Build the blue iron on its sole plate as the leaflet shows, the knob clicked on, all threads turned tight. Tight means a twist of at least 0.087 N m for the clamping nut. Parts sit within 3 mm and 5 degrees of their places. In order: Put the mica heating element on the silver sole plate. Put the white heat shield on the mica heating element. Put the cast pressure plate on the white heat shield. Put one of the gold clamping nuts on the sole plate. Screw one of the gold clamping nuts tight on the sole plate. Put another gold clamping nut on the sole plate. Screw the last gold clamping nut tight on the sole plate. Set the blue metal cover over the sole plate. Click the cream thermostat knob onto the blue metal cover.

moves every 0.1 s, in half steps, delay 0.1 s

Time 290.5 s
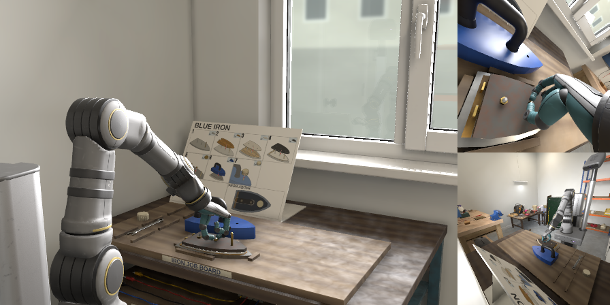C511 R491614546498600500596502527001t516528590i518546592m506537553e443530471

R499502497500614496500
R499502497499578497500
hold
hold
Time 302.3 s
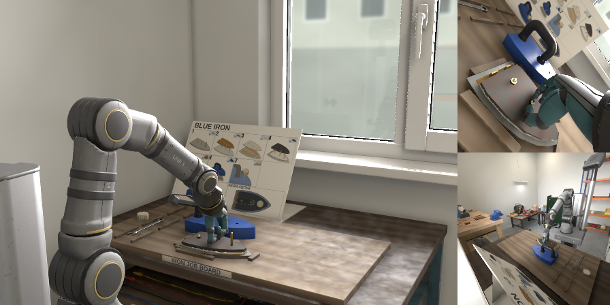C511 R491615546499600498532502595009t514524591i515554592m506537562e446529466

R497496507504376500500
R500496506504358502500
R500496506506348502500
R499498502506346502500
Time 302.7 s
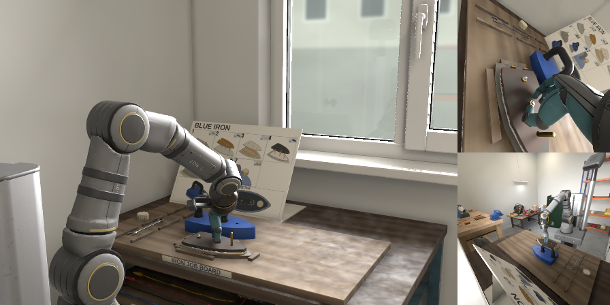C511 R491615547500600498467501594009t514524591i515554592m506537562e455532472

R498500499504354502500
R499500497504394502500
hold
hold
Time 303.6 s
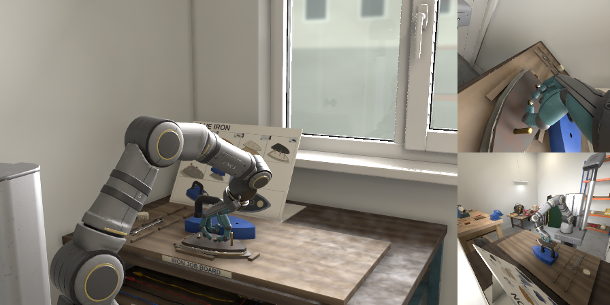C511 R490615547499600500415499553008t514525591i515554592m506537562e466540481

hold
Rt500498500i500495500
Ri500495500
Ri501495500
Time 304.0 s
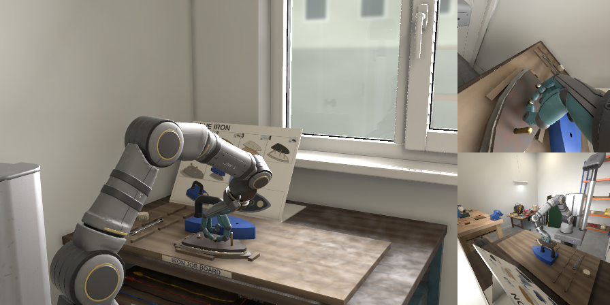C511 R490615547499600500415499553005t514525591i515548592m506537562e466540481

Ri500499500
Rt501504498i501497498
Rt501508497i501494496m500500497
Rt501510496i501492495
hold
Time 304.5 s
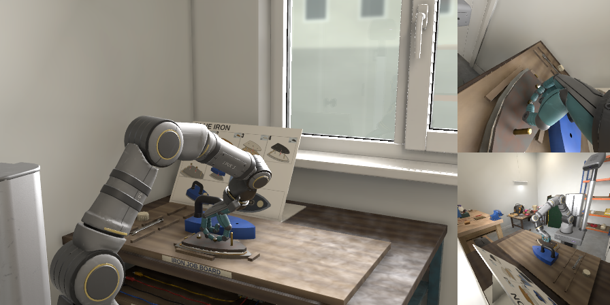C511 R490615547500600500415499553002t514527590i516546591m506537560e465540481

Rt501509496i502491495m500500497
hold
Rm500500497
hold
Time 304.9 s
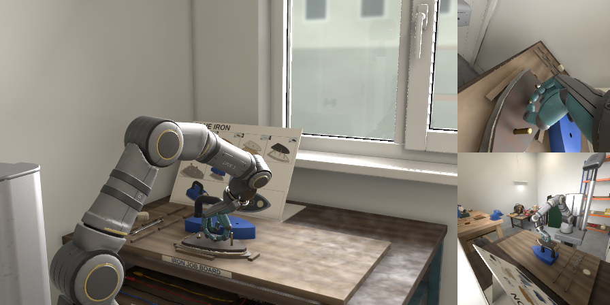C511 R490615547499600500415499553002t514527590i516546592m506537556e466540481

Rm500500498
R500500500498510499500
R502500501498548499500m500500498
R502500501498592499500
R504500500500626500500
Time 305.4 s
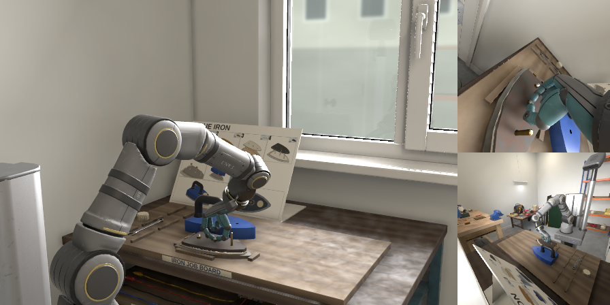C511 R490615547500600500426500568002t514527590i516546591m506537554e463537479

R503500499500644500500
R503500497500650500500
R502502496500646500500
R502502496500628500500
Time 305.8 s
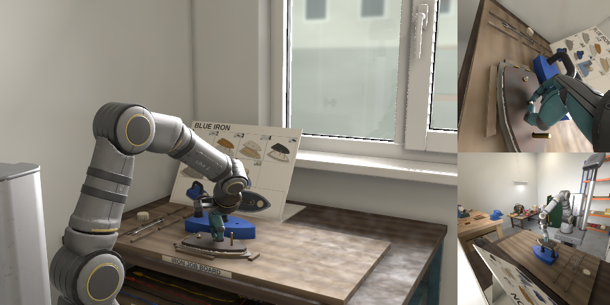C511 R491615547500600499493501600001t513527590i516545591m506537553e451531469

R499500497502604501500
R499500497502586501500
R498500499503576499500
R497500501503574499500
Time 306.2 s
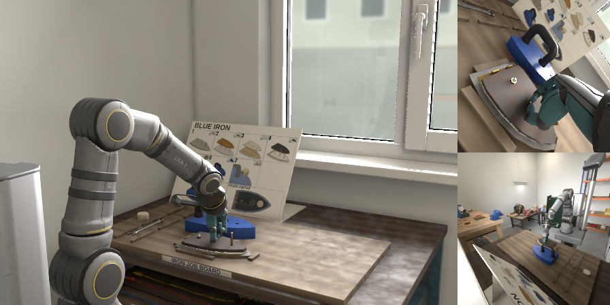C511 R492615546499600499543502590001t513528590i516545591m506537553e445529465

R497500501501574498500
R497500501501574498500
R499500502501574498500
R499500502501590498500
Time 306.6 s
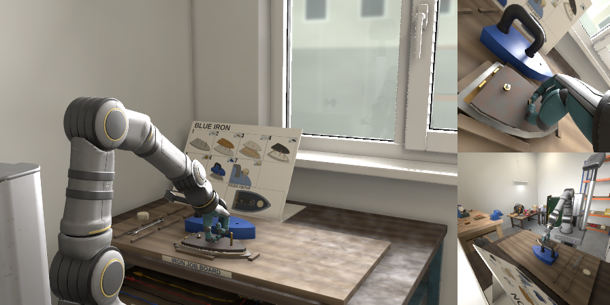C511 R491615545498600499574502567001t513528590i516546591m506537553e443529465

R499500502499612497500
R499500502500634496500
R499500502498646495500
R498500504498626495500t504509496m500501499
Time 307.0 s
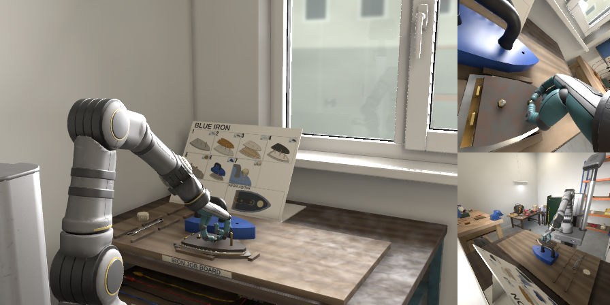C511 R491615545498600500599502512001t513527590i516545591m506537553e444531474

R498500504500584496500
hold
hold
hold
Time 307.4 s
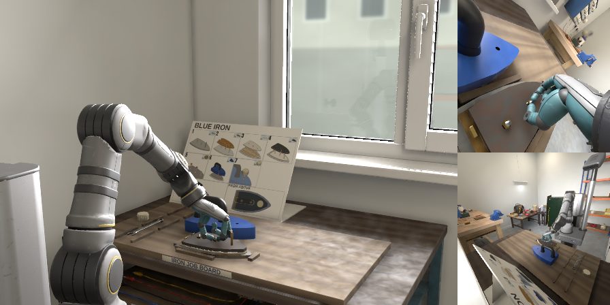C511 R491615545500600501597501476002t513527590i516545591m506538553e444533481

hold
R502500501
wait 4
R502500501500500500500
hold
hold
hold
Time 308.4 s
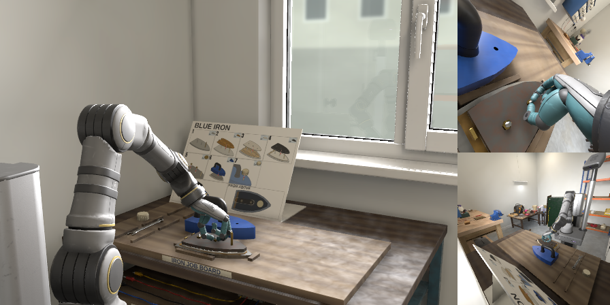C511 R491615545500600501597500475002t514527590i516545591m506538553e444533481

Rt503506497i501495497
R501500503t500501499i500499499
R502502505497500501500t500499500i500501500
Rt500498500i500502500
Rt500497500i500502500
Rt500497500i500503500
Rt500496500i499507500m500499502
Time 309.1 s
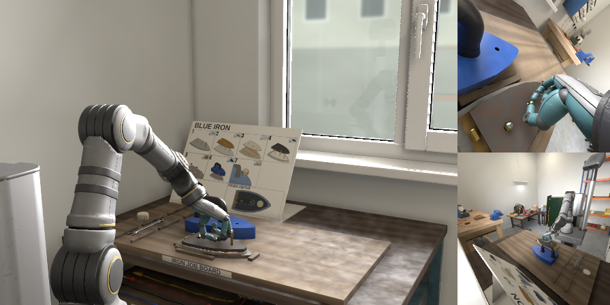C511 R491615545499600500597500475006t513525590i516548591m506538553e444534482

Rt501499500m500500505
Rt501501501m500500505
Rm499500505
Rm499499504
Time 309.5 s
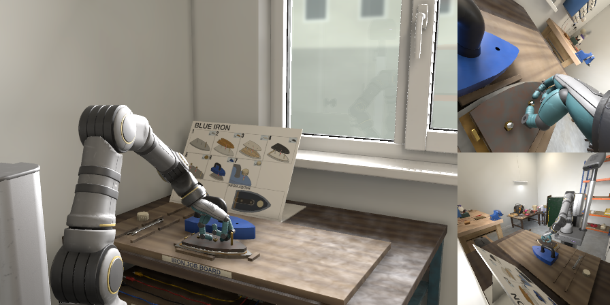C511 R491615545499600500597500475010t514523590i515554591m506538557e444534482

Rm500499504
R500498500500486500500
R502498501502446501500
R503498503502404501500m500500501
